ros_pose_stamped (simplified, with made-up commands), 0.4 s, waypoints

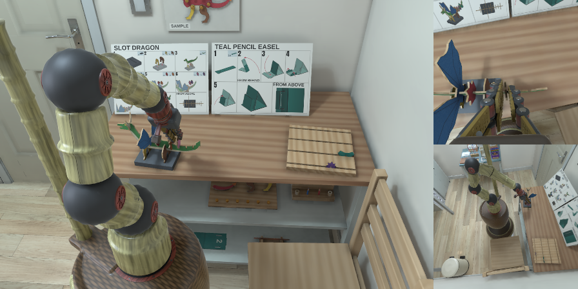R 399 182 879, 45 19 -87, 38 -92 0, 10. Base. Camera -315 -550 1691, 60 47 -65, 59 -81 -4
pose: {position: {x: 0.3993, y: 0.1819, z: 0.8789}, orientation: {x: -0.949, y: -0.187, z: -0.249, w: 0.051}}
gripper: {position: 0.0100}
base: {forward: 0.0000, left: 0.0000, turn_left: 0.000}

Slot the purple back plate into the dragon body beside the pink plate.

pose: {position: {x: 0.4233, y: 0.1431, z: 0.9046}, orientation: {x: -0.960, y: -0.126, z: -0.246, w: 0.033}}
gripper: {position: 0.0280}
base: {forward: 0.0002, left: 0.0001, turn_left: 0.000}
